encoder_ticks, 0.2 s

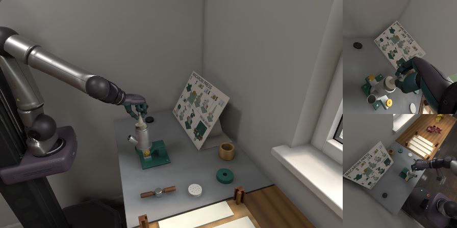R joints 15 1 -15 115 55 48 -89, 468 -83 244, 17 7 -98, 89 42 19, 9, tips 15 35 124, 23 59 125, 6 59 125, -10 43 56, -22 42 51. Torso joints 613. Base. Camera 403 -882 700, 22 84 -50, 96 -28 -5
2222,2056,1881,3356,2679,2589,1038,9,15,35,124,23,59,125,6,59,125,-10,43,56,-22,42,51,613,0,0,2048

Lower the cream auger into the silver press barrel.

2225,2088,1880,3389,2739,2560,958,0,17,51,119,22,50,122,6,51,121,-10,43,56,-21,42,51,613,0,0,2048
